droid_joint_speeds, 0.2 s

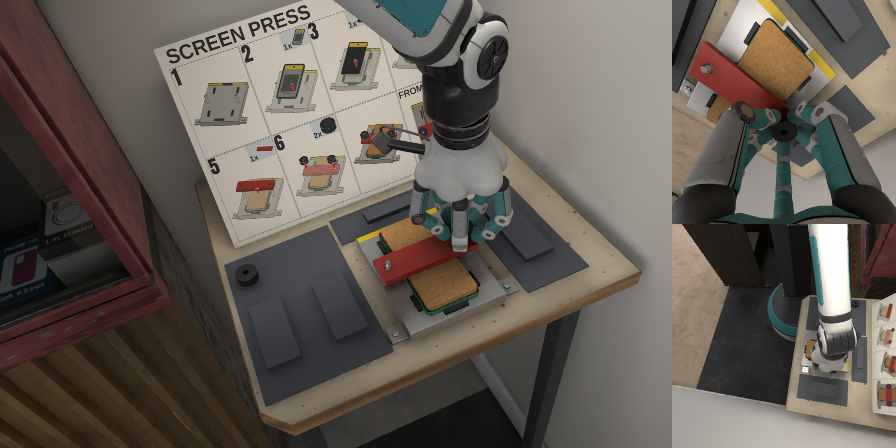R joints -19 63 75 0 42 32, 659 206 61, 0 0 -100, 98 -22 0, 25, tips 0 -20 145, 20 -7 145, 12 17 145, -13 16 146, -19 -7 146. Torso joints 858. Camera 423 -204 575, 13 69 -71, 92 -35 -17

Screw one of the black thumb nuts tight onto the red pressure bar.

[0.00, -0.01, 0.03, 0.01, -0.04, 1.95, 0.94, 0.000, 0.000, 0.000, 0.000, 0.000, 0.000, 0.000, 0.000, 0.000, 0.000, 0.000, 0.000, 0.000, 0.000, 0.000, 0.000]
